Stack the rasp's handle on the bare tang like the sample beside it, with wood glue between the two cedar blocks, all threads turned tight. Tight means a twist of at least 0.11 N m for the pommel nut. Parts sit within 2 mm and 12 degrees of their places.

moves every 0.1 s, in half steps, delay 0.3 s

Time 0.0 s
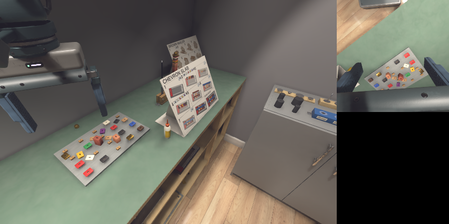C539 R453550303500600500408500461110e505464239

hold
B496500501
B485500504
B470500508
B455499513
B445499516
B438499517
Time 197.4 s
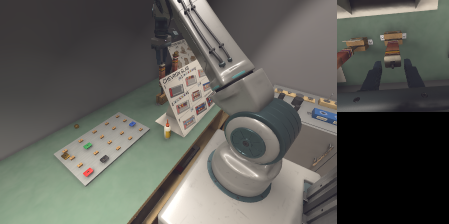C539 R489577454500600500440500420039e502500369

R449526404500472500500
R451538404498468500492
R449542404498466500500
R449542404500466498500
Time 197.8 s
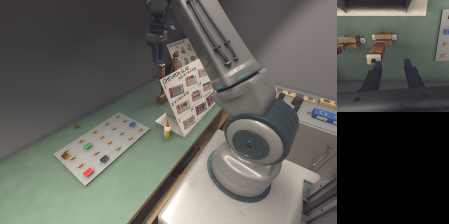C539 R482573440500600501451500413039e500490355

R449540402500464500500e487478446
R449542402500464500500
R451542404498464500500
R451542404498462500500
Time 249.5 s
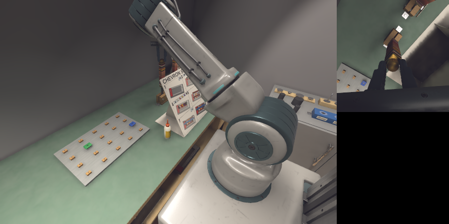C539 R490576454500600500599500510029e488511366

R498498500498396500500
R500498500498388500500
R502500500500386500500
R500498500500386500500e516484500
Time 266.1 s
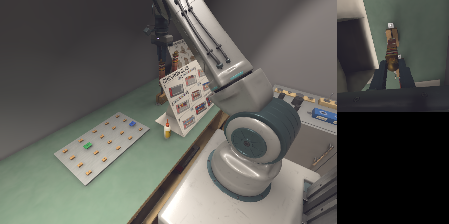C539 R490576454500600500439500579020e499502368

R498496498502614502500
R498496498502614500500
R498496498500614500500e475520494
R498496498500614502500
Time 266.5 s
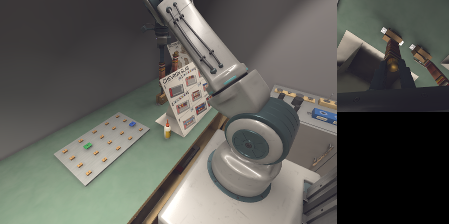C539 R490576454500600500514500599020e495505367

R498496498500614500500
R498496498502612500500
R498496498502606500500
R498496498500570500500
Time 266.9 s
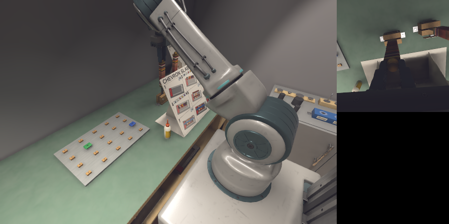C539 R490576454500600500575500566020e492508367

hold
hold
hold
R500498498500500500500
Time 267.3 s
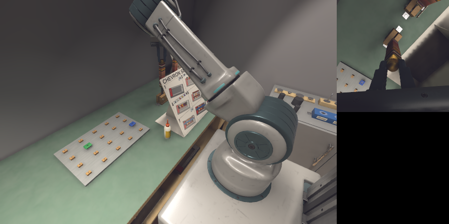C539 R490576454501600500599499512020e489511366

hold
hold
hold
R500500498500500500500
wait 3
R500500498500500500510
R500500498500500500508
hold
hold
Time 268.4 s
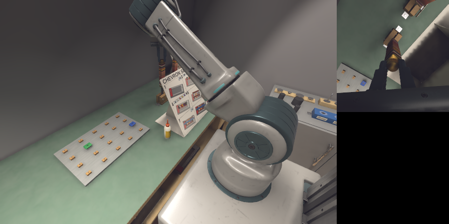C539 R490576454500600500599499511020e489511366

R500500502500488500500
R500498500500448500500
R500496500500410500500
R500498500500390500500
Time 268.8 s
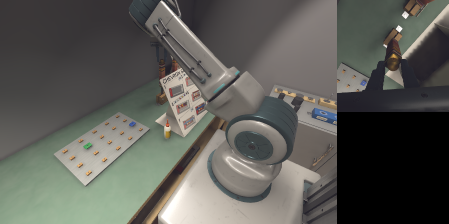C539 R490576454500600500599500511028e489511366

R500500500498388500500
R500500500498386500500e518486503
R500500500500386500500
R500500500500386500500
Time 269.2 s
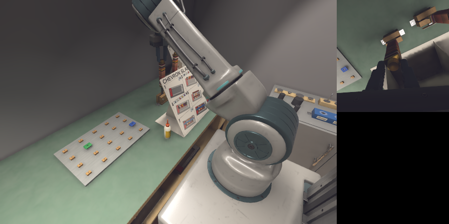C539 R489576454500600500574500567028e493507367

R500498500500386500500
R502500500500388498500
R500500500500388498500
R500500498500386500500
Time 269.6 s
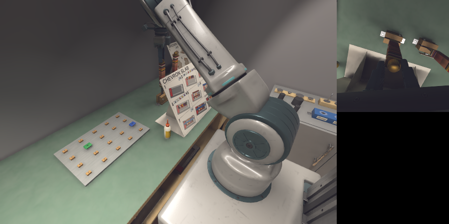C539 R489576454500600500514500599028e495504367

R500498500500386500500
R502500500500386500500e518490504
R500500500498386498500
R500500500498386498500
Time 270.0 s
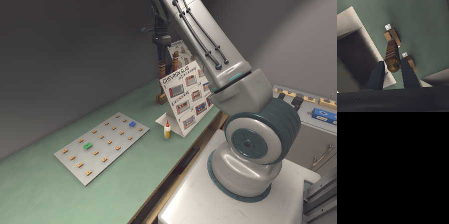C539 R489576454500600500431500572028e502500368

R500500500500388500500
R500500500500388500500
R500500500500386500500
R500500500500386500500
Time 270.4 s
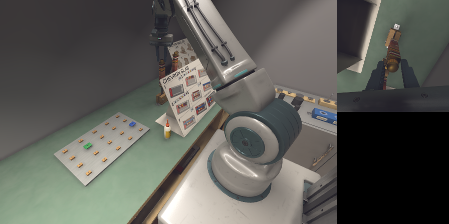C539 R489576454500600500400500501028e506498370

R502500500500388500500
R500500500500388498500
R498500500500386498500
R500500498500386500500
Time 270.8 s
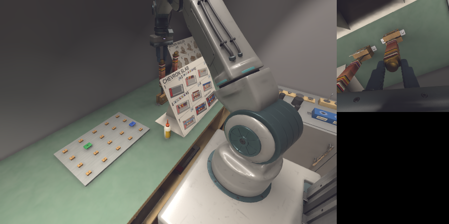C539 R490576454500600500430500429028e511496371

R502500500498386500500
R502500500500386500500e517498506
R498500500500388498500
R498500498500388498500
